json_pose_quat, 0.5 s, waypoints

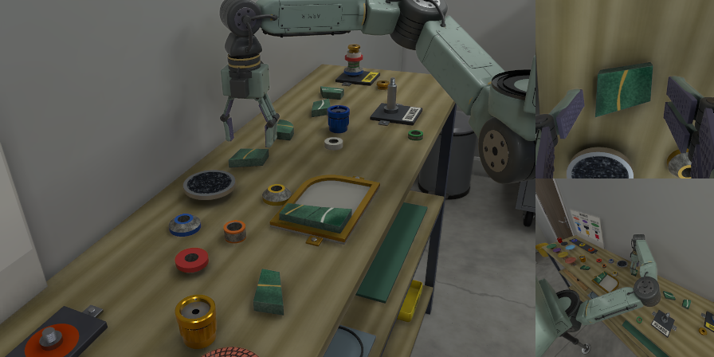R 740 56 60, 0 0 -100, -96 -29 0, 79. Base. Camera 114 868 526, 51 -71 -49, -83 -56 -6
{"arm": {"position": [0.740, 0.056, 0.060], "rotation": [0.000, -0.803, 0.596, 0.001], "gripper": 0.079}, "base": [0.000, 0.000, 0.000]}

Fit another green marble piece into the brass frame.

{"arm": {"position": [0.741, 0.057, 0.028], "rotation": [0.001, -0.803, 0.596, -0.002]}}
